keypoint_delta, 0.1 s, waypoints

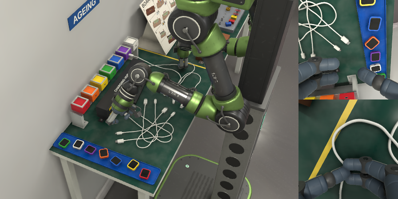R 159 1287 1475, -1 100 6, 18 6 -98, 0, tips 0 -6 130, 12 2 131, -12 2 131. L -115 1119 967, -14 98 14, -69 0 -73, 25, tips 0 22 130, 12 -21 131, -12 -21 131. Base. Camera 1292, 0 72 69, 100 0 0

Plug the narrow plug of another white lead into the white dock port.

R550495486508500501497500500t500507496i500495497m500494497 L500500499497500498503500505t500500500i500500500m500500500 B501500500
